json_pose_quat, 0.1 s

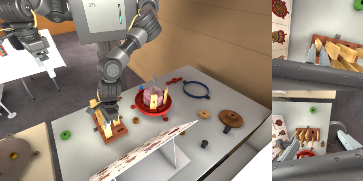R 460 -280 380, 0 0 -100, -84 -54 0, 110. L 590 -98 115, 8 -23 -97, -95 -31 0, 11. Base. Camera 1011 -44 669, -74 16 -65, 24 97 -3
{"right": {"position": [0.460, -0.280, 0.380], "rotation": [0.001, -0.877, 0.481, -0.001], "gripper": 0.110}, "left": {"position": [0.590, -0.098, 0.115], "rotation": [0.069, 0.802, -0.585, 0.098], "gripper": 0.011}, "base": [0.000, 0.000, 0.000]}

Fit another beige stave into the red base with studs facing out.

{"left": {"position": [0.590, -0.097, 0.136], "rotation": [0.069, 0.804, -0.582, 0.098], "gripper": 0.000}}
